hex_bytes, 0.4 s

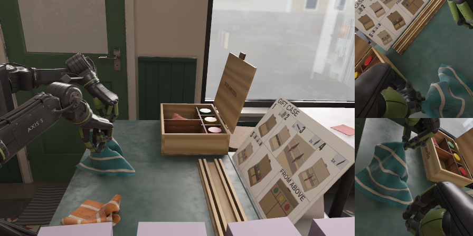R -232 400 697, -1 100 0, 41 0 91, 0, tips 16 43 122, 26 52 126, 5 51 125, -10 41 61, -22 40 55. L -244 393 888, 0 100 0, -96 0 26, 0, tips 12 -42 125, 24 -47 125, 6 -52 126, -10 -43 56, -22 -42 51. Base. Camera 1347, 1 38 92, 100 -4 0

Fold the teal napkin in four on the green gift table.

8E78AF87D7FB8098EB9E780071880C7FD8D97FB80D8E08018017F28417F67FF81A6EA7D481780E80D87FFFF800800800800800800800800800800800800800800800800800800
